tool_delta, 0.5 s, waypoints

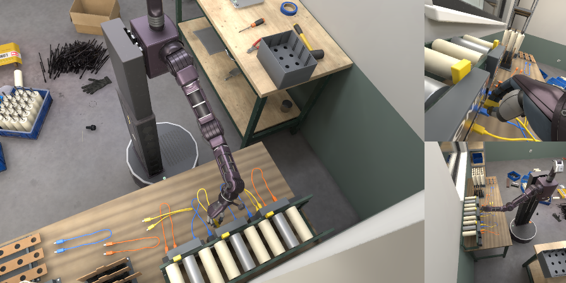R 125 1321 333, 16 90 -40, -93 0 -37, 9, tips 11 30 104, 20 51 105, 7 52 105, -9 36 47, -18 35 43. Base. Camera 2232, 7 87 49, 100 -8 0

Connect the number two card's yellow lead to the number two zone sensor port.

R513497506500500500491t505526488i498486494m498487494r500500500l501499501 B500500500
